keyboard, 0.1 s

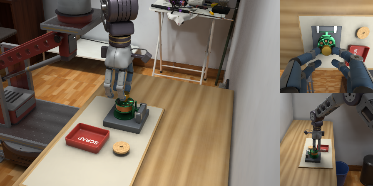R -42 452 775, 0 100 0, -26 0 -97, 28, tips 18 -22 147, 18 22 147, -18 21 146, -18 -21 147. Base. Camera 561, 2 51 86, 100 -4 0

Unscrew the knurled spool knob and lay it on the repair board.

> s1 x5 thumb 0 2 0 index 0 -3 0 middle 0 -2 0 ring 0 3 0
